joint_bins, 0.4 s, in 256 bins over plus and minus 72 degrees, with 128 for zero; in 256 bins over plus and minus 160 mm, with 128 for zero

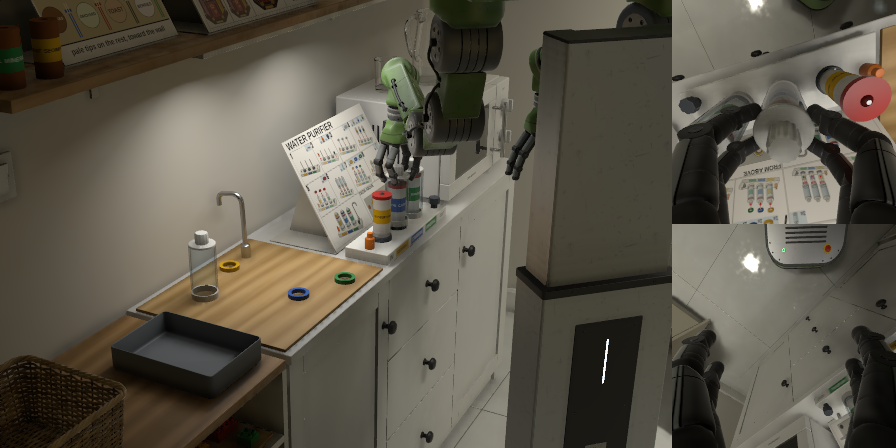R joints -13 -46 82 82 106 164 29, 366 -130 1031, 0 0 -100, 0 100 0, 126, tips 18 -74 147, 18 74 147, -18 74 147, -18 -74 147. L joints -6 20 31 56 129 135 74, 593 144 966, 0 1 -100, -48 88 1, 42, tips 19 29 146, 18 -29 146, -18 -30 146, -18 30 146. Torso joints 817. Base. Camera -1525 891 1749, 89 -25 -38, -27 -96 -1

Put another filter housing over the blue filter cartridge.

128 128 128 128 128 128 128 255 128 128 128 128 128 128 128 128 128 128 128 128 128 127 131 123 131 125 91 56 128 128 128 128 128 128 128 128 129 128 128 129 128 128 128 128
